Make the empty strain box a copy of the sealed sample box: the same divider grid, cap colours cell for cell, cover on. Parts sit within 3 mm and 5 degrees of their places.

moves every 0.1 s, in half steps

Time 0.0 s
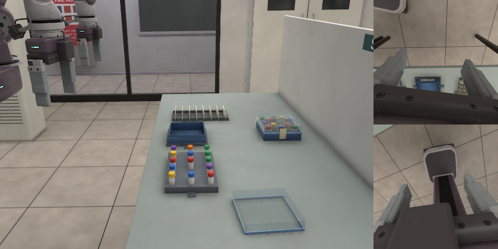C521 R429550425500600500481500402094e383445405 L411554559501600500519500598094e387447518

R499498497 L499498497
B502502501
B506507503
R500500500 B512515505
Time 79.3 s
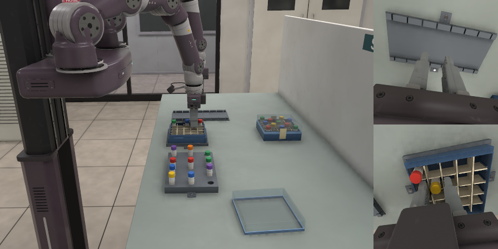C521 R506615553500600500502500400029e481500524 L511603612500600500600500501026e490481599

R497484497
R497458497
R493450471
R481466424
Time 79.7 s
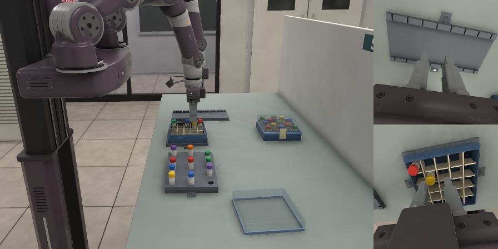C521 R505609551501600500502500400029e480493522 L511603612500600500600500501026e490481599

R473486388
R470494374
R469498371
R469500371
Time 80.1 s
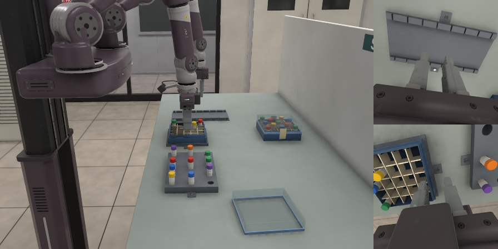C521 R499607522500600501502501400029e484483512 L511603612500600500600500501026e490481599

R467500370
R467500370
R467500370e539494425 Le500502500
R469500371
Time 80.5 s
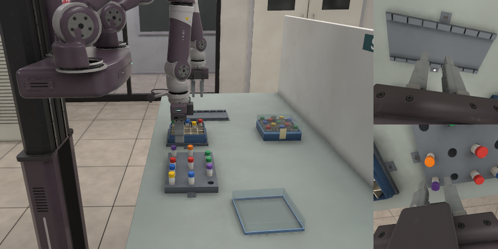C521 R492607495500600501502501400029e491480496 L511603612500600500600500501026e490481599

R471508381
R475522402
R482534436
R491540470
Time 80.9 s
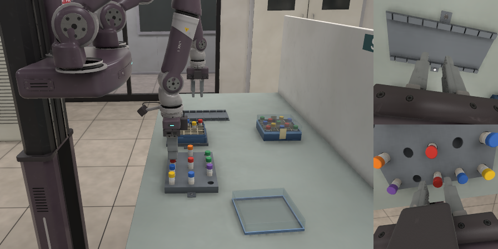C521 R488612477500600501502501400029e498485479 L511603612500600500600500501026e490481599

R497532492
R498514499
R498502499
hold
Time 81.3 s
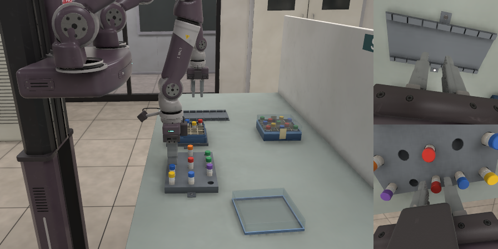C521 R488616477500600500502500400029e499490479 L511603612500600500600500501026e490481599

hold
hold
R498500499500500500471
hold
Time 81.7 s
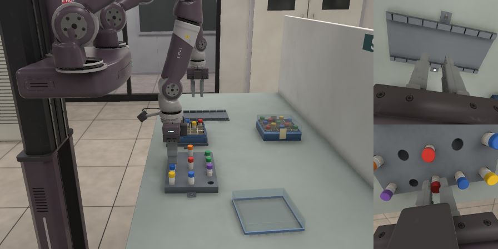C521 R488616477500600500502500400016e499490479 L511603612500600500600500501026e490481599

hold
hold
R499494497
R499476497
R498452499
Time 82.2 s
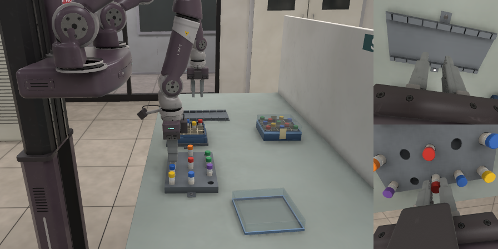C521 R488612477500600500502500400016e499488479 L511603612500600500600500501026e490481599

R499426508
R499414522
R501442562
R503478604
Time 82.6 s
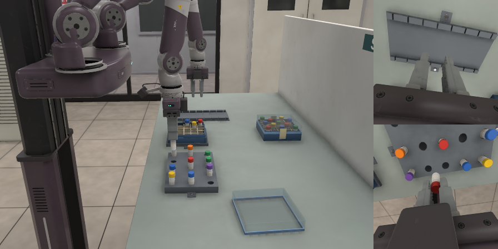C521 R489599486500600500502500400016e490472484 L511602612500600500600500501026e490481599

R507498625
R508502626
R507504623
R506502622e460518568 Le502500501
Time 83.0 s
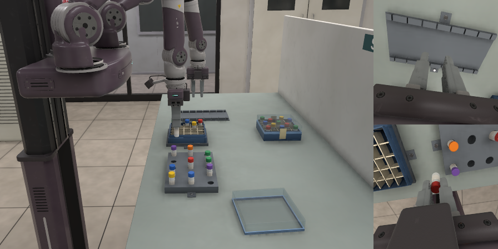C521 R490600513500600499502499400016e482473504 L511603612500600500600500501026e490481599

R507502625
R506502627
R504502626
R505502620
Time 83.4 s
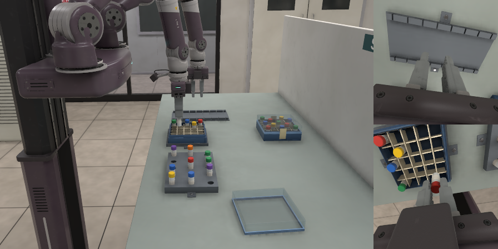C521 R492600537500600499502499400016e474479517 L511603612500600500600500501026e490481599

R504502596
R502500566
R498500534
hold
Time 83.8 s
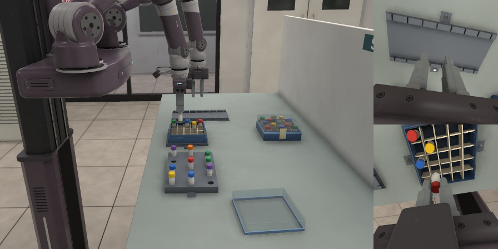C521 R493601553500600500502500400016e472483524 L511603612500600500600500501026e490480599

hold
hold
R500516500
R500532500
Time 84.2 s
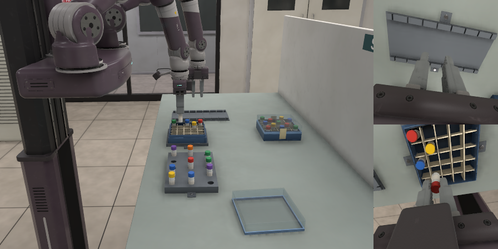C521 R493603553500600500502500400016e472485524 L511603612500600500600500501026e490481599

R499538497
R499538497
R497538497
R496534498
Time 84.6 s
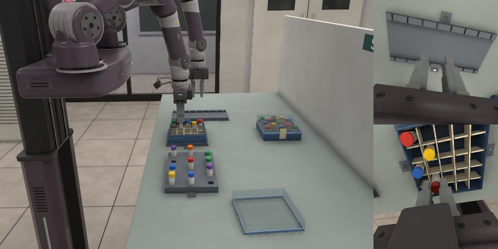C521 R493612553500600500502500400016e474492526 L511603612500600500600500501026e490480599

R496526498
R499516497
R499508497
hold
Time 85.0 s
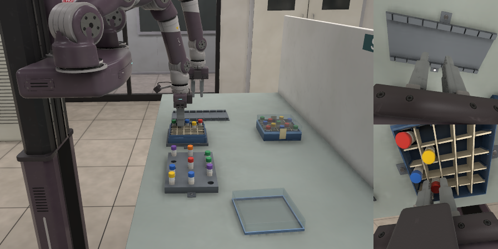C521 R493615553500600500502500400016e474496527 L511603612500600500600500501026e490480599

hold
R498502499500500500515
R498502499500500500513
hold
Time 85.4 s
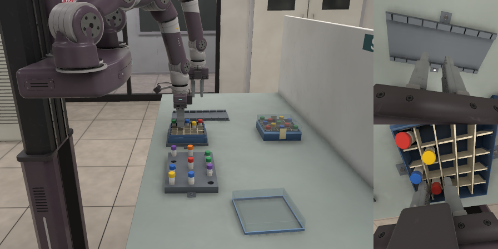C521 R493615553500600500502500400029e474496527 L511603612500600500600500501026e490481599

hold
R497482497
R498460495
R498454471
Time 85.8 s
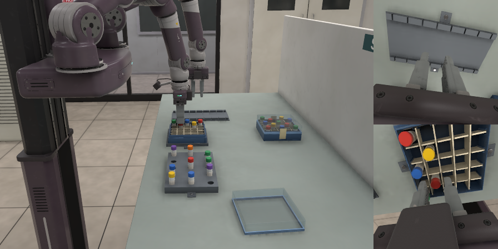C521 R493611553500600500502500400029e474493526 L511603612500600500600500501026e490480599

R495468426
R492484392
R492494379
R492498374
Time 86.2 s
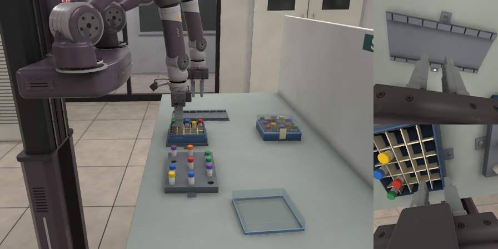C521 R492607529500600501502501400029e477484517 L511603612500600500600500501026e490481599

R491500372
R491500372
R491500372e547492431 Le500502500
R490500373
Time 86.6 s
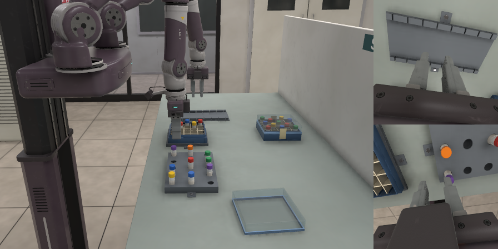C521 R490607502500600501502501400029e486481503 L511603612500600500600500501026e490481599

R492500372
R492500372
R491500372
R489508384
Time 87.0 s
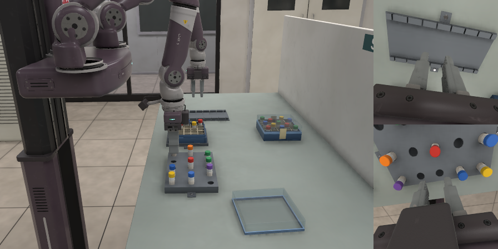C521 R489607476500600502502502400029e495481479 L511603612500600500600500501026e490481599

R492524409
R494534443
R496538474
R498532495
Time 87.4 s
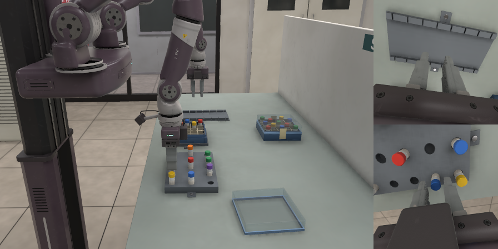C521 R488615466500600501502501400029e499488465 L511603612500600500600500501026e490481599

hold
R498502499
hold
hold
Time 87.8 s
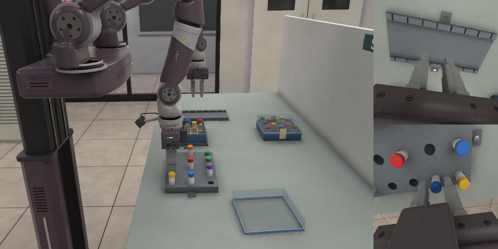C521 R488616466500600500502500400029e500490466 L511603612500600500600500501026e490481599

hold
R498500499500500500471
hold
R498498499
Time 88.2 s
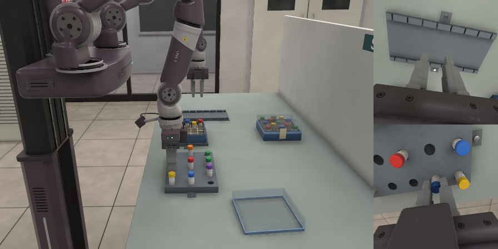C521 R488616466500600500502500400016e500490466 L511603612500600500600500501026e490481599

hold
R499494497
R499476497
R500454500
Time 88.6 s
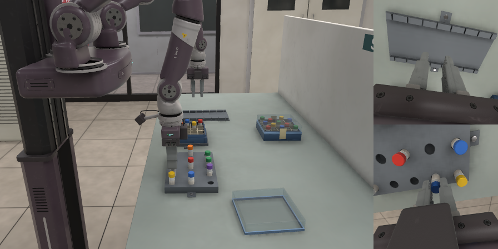C521 R488612466500600500502500400016e499488466 L511603612500600500600500501026e490481599

R500430504
R503418514
R513440551
R525474592
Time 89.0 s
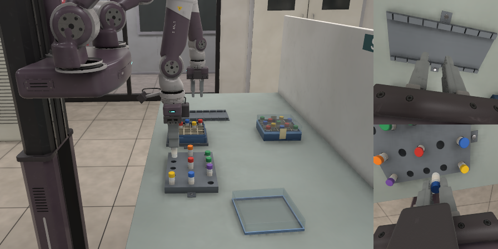C521 R490599471500600500502500400016e492473472 L511602612500600500600500501026e490481599

R534494613
R534502617
R533504615
R532502612e476516570 Le502500501
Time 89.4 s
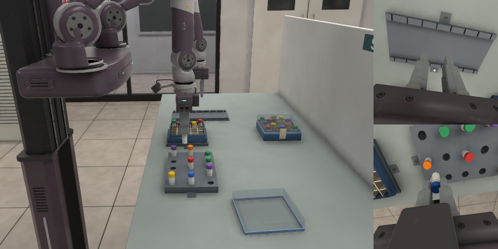C521 R498599498499600500502500400016e489473492 L511603612500600500600500501026e490481599

R533500615
R532500617
R532502617
R532504617
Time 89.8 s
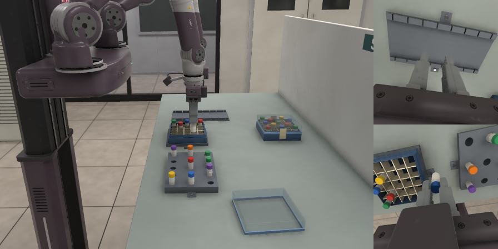C521 R506600523500600499502499400016e484478506 L511603612500600500600500501026e490480599

R531504614
R530502607
R522500584
R514500558
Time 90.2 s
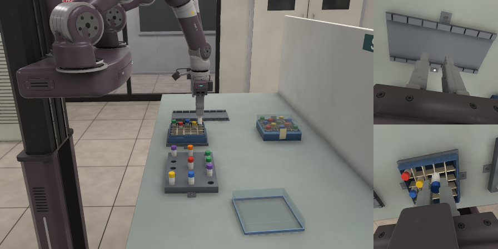C521 R512600544500600499502499400016e483486516 L511603612500600500600500501026e490480599

R506500531
hold
hold
hold
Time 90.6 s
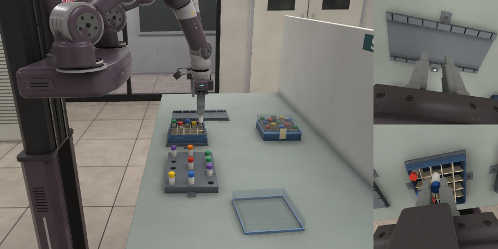C521 R512601547500600500502500400016e482488517 L511603612500600500600500501026e490480599

hold
R499516497
R500534496
R497540497
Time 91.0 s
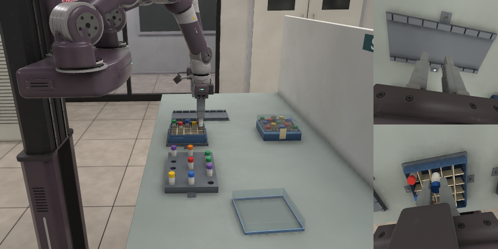C521 R512605546500600499502499400016e483491518 L511603612500600500600500501026e490480599

R499538497
R497538497
R497534497
R498526499
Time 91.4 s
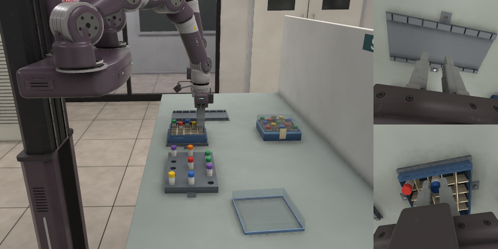C521 R512614546500600499502499400016e484498519 L511603612500600500600500501026e490480599

R498518499
hold
hold
R499502497500500500515
